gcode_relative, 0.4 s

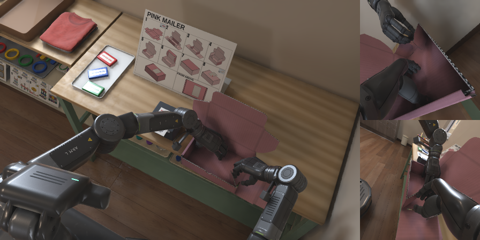R 508 -237 808, -10 22 -97, 34 92 18, 20, tips 15 29 125, 21 64 125, 4 65 125, -12 65 122, -28 67 109. L 579 -85 757, 17 -2 -99, 1 100 -2, 84, tips 15 4 124, 21 -96 125, 4 -94 126, -12 -97 121, -27 -96 107. Base. Camera -8 -250 1924, 48 24 -84, 47 -88 1

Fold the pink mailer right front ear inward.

T1 G91 G1 X0.1 Y-2.1 Z28.2 A0.0 B0.0 C0.0 S20.7
T2 G91 G1 X0.0 Y0.0 Z0.0 A0.0 B0.0 C0.0 S69.1
T2 M100 (thumb) 0.0 7.5 -0.3
T2 M100 (index) 0.1 -3.0 0.1
T2 M100 (middle) 0.0 -1.3 0.0
